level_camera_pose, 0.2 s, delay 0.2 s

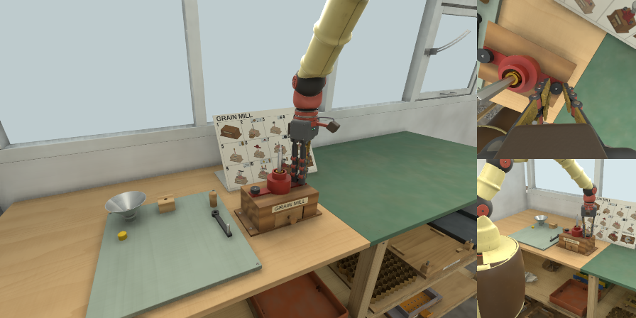R 189 319 628, 1 100 -1, 63 1 77, 27. Base. Camera 428, -1 38 92, 100 2 0
R547580407501600499563501577027 B500500500

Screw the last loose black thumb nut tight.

R547580407500600499600499497019
